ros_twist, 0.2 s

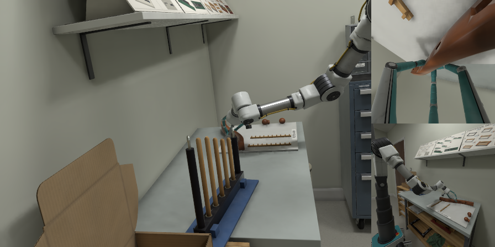R 699 -464 38, 45 -59 -67, 80 60 0, 13, tips 0 -29 198, 4 4 197, -3 4 197. Base. Camera 188 1163 560, 40 -88 -25, -92 -38 -14

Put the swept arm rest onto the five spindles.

twist: {linear: {x: 0.011, y: 0.003, z: 0.031}, angular: {x: 0.02, y: -0.04, z: 0.04}}
gripper: {position: 0.036}
thumb: {thumb_x: 0.000, thumb_y: 0.000, thumb_z: 0.000}
index: {index_x: 0.000, index_y: 0.000, index_z: 0.000}
middle: {middle_x: 0.000, middle_y: 0.000, middle_z: 0.000}
cmd_vel: {linear: {x: 0.000, y: 0.000}, angular: {z: 0.00}}
